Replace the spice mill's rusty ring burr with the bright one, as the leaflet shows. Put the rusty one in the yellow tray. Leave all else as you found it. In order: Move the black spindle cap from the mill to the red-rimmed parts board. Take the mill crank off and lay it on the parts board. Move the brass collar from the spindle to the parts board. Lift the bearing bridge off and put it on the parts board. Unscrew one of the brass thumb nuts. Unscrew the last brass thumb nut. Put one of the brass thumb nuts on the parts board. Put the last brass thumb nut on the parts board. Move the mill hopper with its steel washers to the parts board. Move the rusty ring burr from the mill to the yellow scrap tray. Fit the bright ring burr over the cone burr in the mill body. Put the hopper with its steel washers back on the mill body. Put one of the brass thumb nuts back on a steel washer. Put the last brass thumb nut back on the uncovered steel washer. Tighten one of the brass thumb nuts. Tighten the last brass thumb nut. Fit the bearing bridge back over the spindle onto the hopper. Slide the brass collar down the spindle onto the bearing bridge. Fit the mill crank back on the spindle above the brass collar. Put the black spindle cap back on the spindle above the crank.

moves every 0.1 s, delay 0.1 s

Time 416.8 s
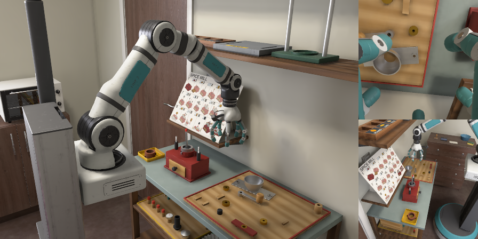C520 R559640574500600501517499599104t500440646i557482647m535548647r465549647l443482647e487527521

R537527482500498500500
R535532488
R531537495500499499500
R529539501500498499500
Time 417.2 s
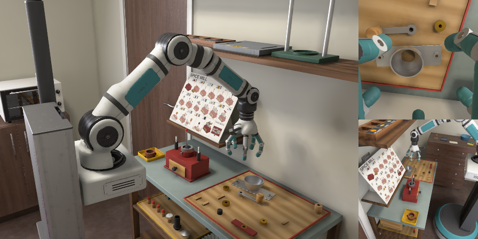C520 R576654568500600500514500599104t500440646i557482647m535548647r465549647l443482647e499537521

R525541506
R521540509500499500500
R516532509
R510522507500499499500
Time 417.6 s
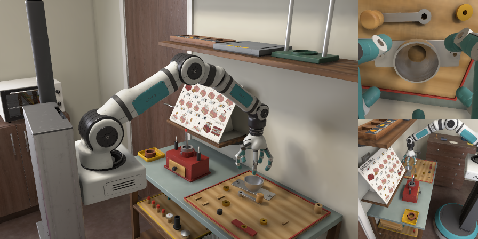C520 R587672571499600500512501599104t500440646i557482647m535548647r465549647l443482647e511554526

R504510503
hold
hold
hold
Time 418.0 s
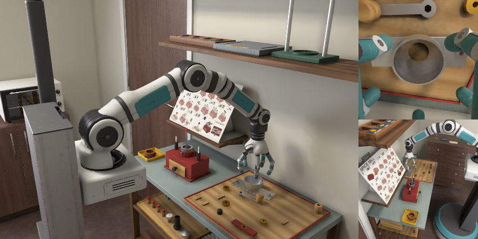C520 R589676573500600500511501599104t500440646i557482647m535548647r465549647l443482647e513561528

R500508499
R500518500
R500524500
R499525499
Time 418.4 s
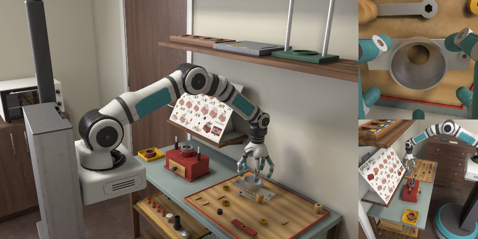C520 R589681573500600499511501599104t500440646i557482647m535548647r465549647l443482647e514563529

R499519499
R499512499
R500508499
R500506499
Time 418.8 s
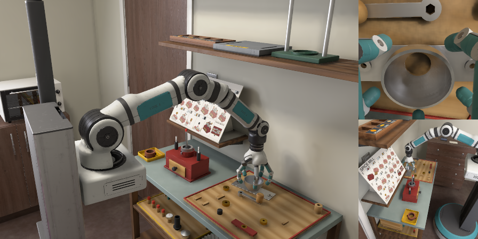C520 R589690573500600499511501599104t500440646i557482647m535548647r465549647l443482647e516570530

R500503498
hold
R499499499
R499499499
Rt500502500i498500500m499499500r501499500l501500500
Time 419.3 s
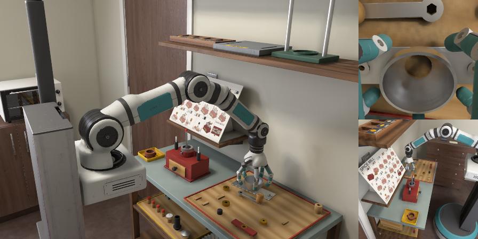C520 R589691573500600500511500599104t500440646i557482647m535548647r465549647l443482647e516571530

Rt500506500i495501500m497496500r503496500l505501500
Rt500509500i492503500m495493500r505493500l508503500
Rt500510500i490504500m494491500r506491500l510504500
Rt500504499i494502499m497495499r503495499l505502499
Rt500513497i482506496m489485496r511485496l518506496
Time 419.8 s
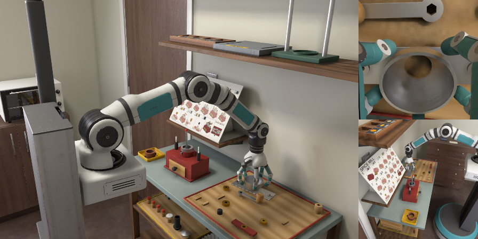C520 R589691573500600500511500599089t500448646i550484647m531543647r469543647l449484647e516571530

Rt500500501i499500500m499500500r500499500l501500500
Rt500510498i486504497m491488497r509488497l514504497
Rt500520495i473509492m483477492r517476492l528509492
Rt500527491i464512486m478469486r523469486l537512486
R500497499t500524493i467511488m480472488r521471488l533511488
R500491499t500521494i471509490m482476490r518475490l529510490
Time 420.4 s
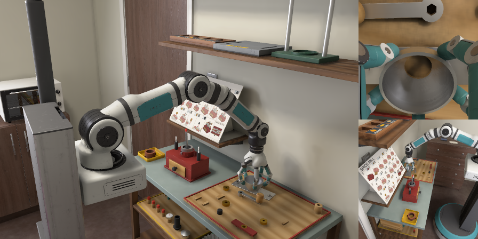C520 R589691573500600499511501599081t500452646i545485646m529539646r472540646l454485646e516571530

R498482498t500518495i475508492m484479492r515478492l525509492
R492469493501501500500t500516496i478507494m486482494r513480494l522508494
R485457489t500514496i480507494m487483494r512481494l521507494
R480451487500501500500t500514497i481507495m488484495r512482495l520507495
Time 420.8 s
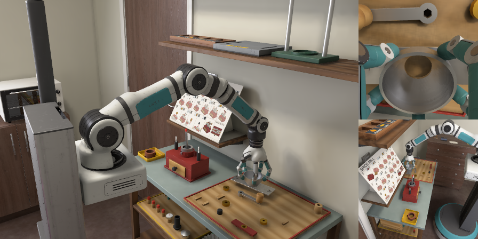C520 R587682571500600500512500599081t500452646i546485646m529539646r471540646l454485646e514564529

R476451487i481506495r512483495l519507495
R473452490500502500500
R471452494
R468454500499501501500
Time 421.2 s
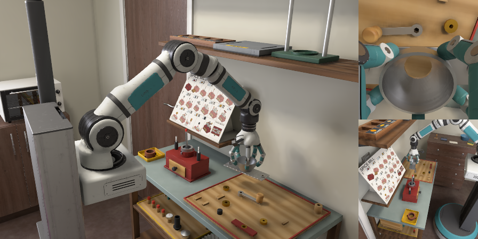C520 R576661567501600501514499599081t500452646i546485646m528539646r471540646l453485646e504543523

R466456506499501501500
R463460512500502501500
R461464518500502501500
R461470524
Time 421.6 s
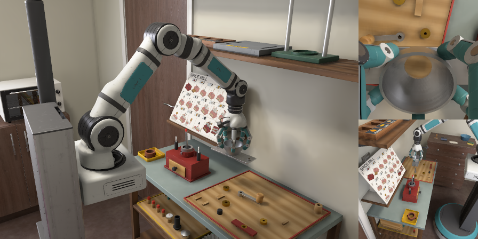C520 R560643571500600500517500599081t500452646i546485646m529539646r471540646l453485646e491528520

R461475529500502501500
R461481533
R462485536500501500500
R464490538500501500500t500513497i482506495m489485495r511483495
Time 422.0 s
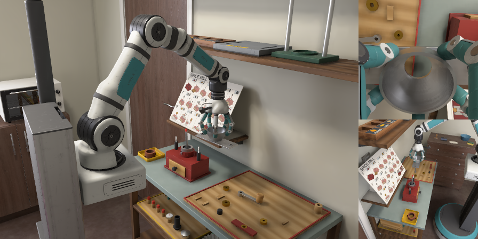C520 R543633585500600500519500598081t500452646i546485646m529539646r471540646l453485646e480523521

R465494540501502500500
R466497541
R466497542500501501500t500514497m488484495l519508495
R467497542500501501500
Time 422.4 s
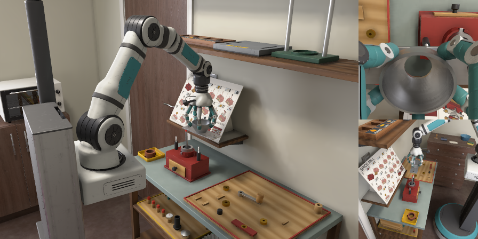C520 R528631603501600500521500598081t500451646i546485646m529539646r471540646l453485646e474523528

R468498540501501500500
R474499531501501500500
R482498521
R491498510
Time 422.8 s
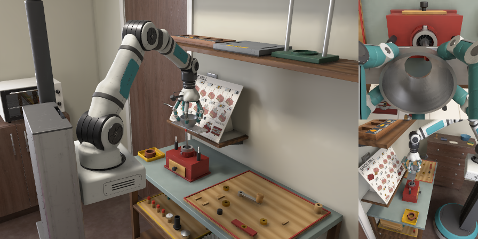C520 R514631620500600499523501597081t500452646i546485646m529539646r471540646l453485646e470528538

hold
hold
hold
R499507499
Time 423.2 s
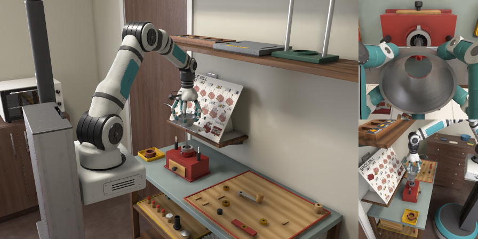C520 R514631621500600500523500597081t500452646i546485646m529539646r471540646l453485646e470528538

R499518499
R499526499
R500528499
R499528498
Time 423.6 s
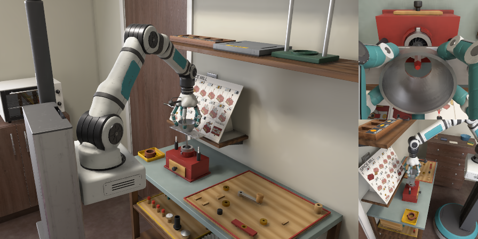C520 R514641622500600500523500597081t500452646i546485646m529539646r471540646l453485646e471531540

R499524498
R499517498
R500509499
R500506498
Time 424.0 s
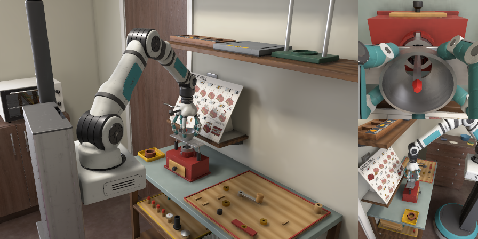C520 R514651622500600500523500597081t500452646i546485646m529539646r471540646l453485646e473535544

R500505498
hold
R499499499
hold
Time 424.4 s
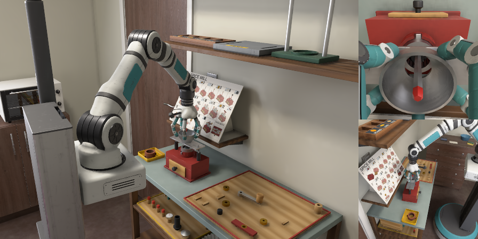C520 R514653621500600500523500597081t500452646i546485646m529539646r471540646l453485646e473536545

hold
R500507498
R500516498
R499516499
R499510499
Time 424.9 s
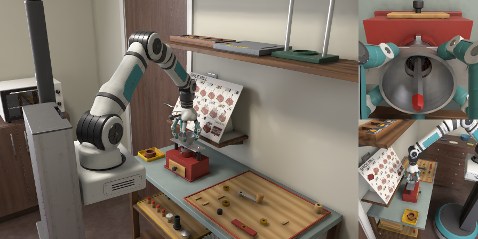C520 R514657621500600500523500597081t500452646i546485646m529539646r471540646l453485646e474538546

hold
R499500498
hold
hold
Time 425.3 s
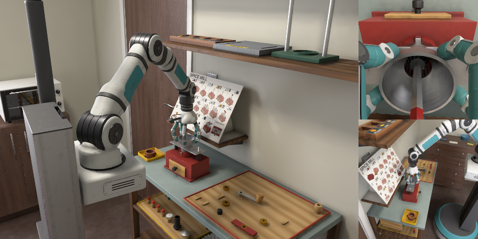C520 R514660622500600500523500597081t500452646i546485646m529539646r471540646l453485646e475539547

Rt500507498i491503498m494492498r505491498l509504498
Rt500501500i499500500m500500501r500500501l501500500
Rt500499500i501500500m500501500r500501500l499500500
hold
Rt500499500i501500500m500500499r500500499
Rt500499500m501501500r499500500l499500500
Rt500495500i505498500m503504500r497503500l496499500
Rt500491500i508497500m506508500r495507500l491497500
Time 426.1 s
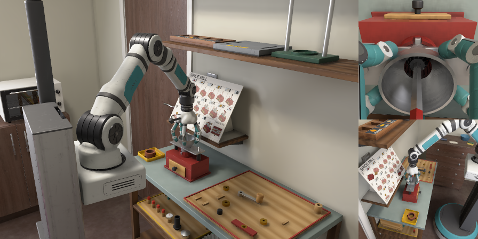C520 R514660622500600500523500597086t500449646i548485646m530541646r470542646l451484646e475539547

Ri509497500r495507500
Rr497505500
Rr499502500l498499500
hold
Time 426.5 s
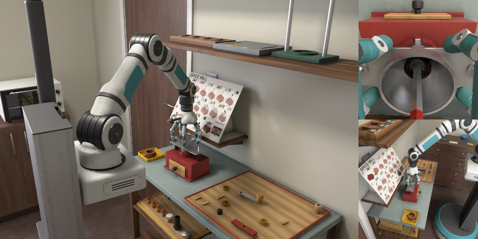C520 R513660621500600500523500597103t500441646i556482646m535548646r465548647l443482647e475539547

R500498499
hold
R500498498
R500497498
R499492498
R499485499
